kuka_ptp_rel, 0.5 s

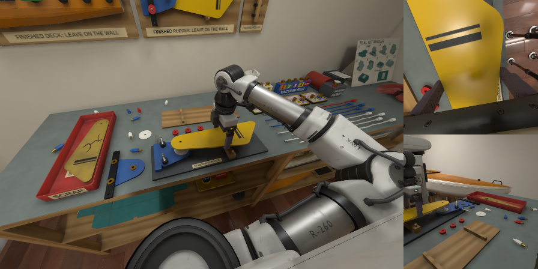R joints 91 103 -74 118 -71 98 -60, 591 -206 88, 0 0 -100, -100 1 0, 104. Torso joints 540. Base. Camera 248 -23 474, 68 -20 -71, -29 -96 0

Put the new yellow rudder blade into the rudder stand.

PTP_REL {A1 0.20, A2 -2.29, A3 -3.58, A4 1.96, A5 -3.58, A6 -2.39, A7 0.52}
GRIP(93.7)
